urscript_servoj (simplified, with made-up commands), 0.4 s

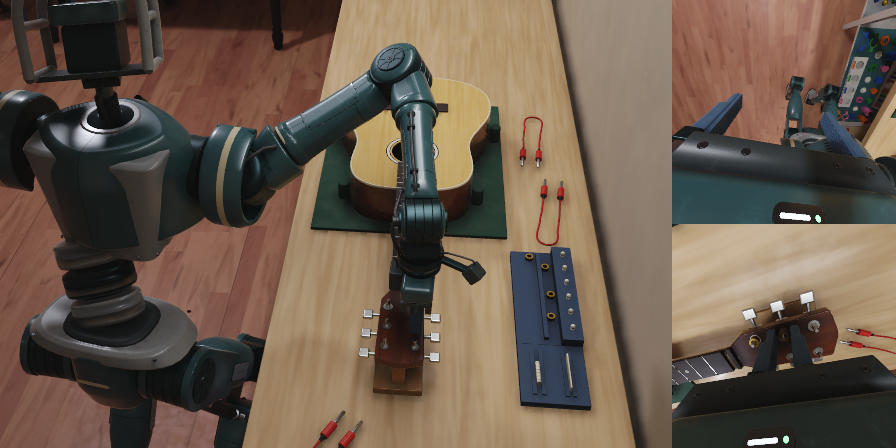R joints 135 46 59 114 -116 -75 -82, -88 -558 112, 0 0 -100, -99 -13 0, 19. L joints -3 133 40 103 -38 105 -142, 308 281 344, 0 0 -100, 0 -100 0, 110. Torso joints 263. Base. Camera -1027 -720 1119, 73 23 -65, 28 -96 -2
right: servoj([2.3497, 0.7958, 1.0317, 1.9872, -2.0267, -1.3089, -1.4270])
right: rq_move(211)
left: servoj([-0.0518, 2.3156, 0.7046, 1.8060, -0.6626, 1.8404, -2.4716])
left: rq_move(0)
set_torso([0.263])
set_base([0.000, 0.000, 0.0000])

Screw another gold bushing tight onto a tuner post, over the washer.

right: servoj([2.5007, 0.7216, 1.0182, 1.9979, -2.1276, -1.1842, -2.1735])
set_base([0.000, 0.000, 0.0004])
